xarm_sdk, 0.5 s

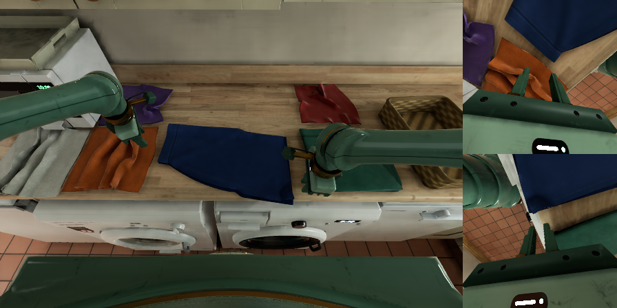R 328 -213 1015, 7 0 -100, 99 -12 7, 16. L 476 283 1046, 19 0 -98, -91 -37 -18, 40. Base. Head 0 56. Camera 96 0 1520, 56 0 -83, 0 -100 0
right.set_servo_cartesian([328.3, -212.7, 1014.7, 176.1, -0.2, 83.2])
right.set_gripper_position(127)
left.set_servo_cartesian([476.5, 283.4, 1046.4, -169.6, -4.0, -68.6])
left.set_gripper_position(312)
base.move(0.0, 0.0, 0.0)
head.move(0.1, 56.1)

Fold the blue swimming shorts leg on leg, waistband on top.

right.set_servo_cartesian([335.1, -200.6, 995.0, 179.2, 0.0, 83.2])
right.set_gripper_position(47)
left.set_servo_cartesian([501.9, 270.0, 1043.0, -175.0, -4.8, -49.7])
base.move(0.2, 0.0, 0.0)
